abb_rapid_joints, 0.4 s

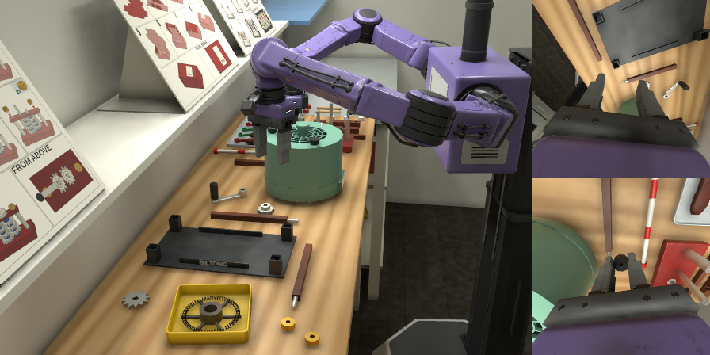R joints 118 43 60 101 81 92 19, 512 -188 105, 0 0 -100, 8 -100 0, 26. L joints 114 52 82 84 58 128 39, 545 307 232, 0 0 -100, 79 -61 0, 55. Torso joints 730. Base. Camera 467 1473 704, 7 -91 -41, -100 -6 -3
T_ROB_R: MoveAbsJ [117.9,42.6,60.1,100.6,81.1,91.5,18.7], vmax, fine, tool0;
T_ROB_R: g_MoveTo 25.6;
T_ROB_L: MoveAbsJ [114.2,52.5,81.7,84.5,58.2,127.8,38.9], vmax, fine, tool0;
T_ROB_L: g_MoveTo 54.8;
Set_torso [729.7];
Set_base [0.0,0.0,0.0];

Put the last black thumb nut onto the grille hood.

T_ROB_R: MoveAbsJ [124.4,41.3,60.8,104.1,84.8,95.4,-34.4], vmax, fine, tool0;
T_ROB_R: g_MoveTo 0.0;
